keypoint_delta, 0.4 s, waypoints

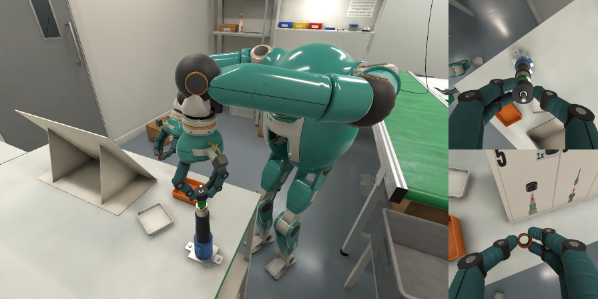R -230 462 694, -42 84 -36, -74 -9 66, 13, tips 0 -16 146, 12 15 147, -12 14 146. L -41 320 343, -1 100 -1, -87 -1 -49, 20, tips 0 21 145, 12 -15 146, -12 -19 146. Base. Camera 551, 1 53 85, 100 -2 0

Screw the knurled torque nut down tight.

R500500501491498507510500491t500504499i500498500m500497499 L500500503514500529490499471t500487495i500504499m500508498 B500500500
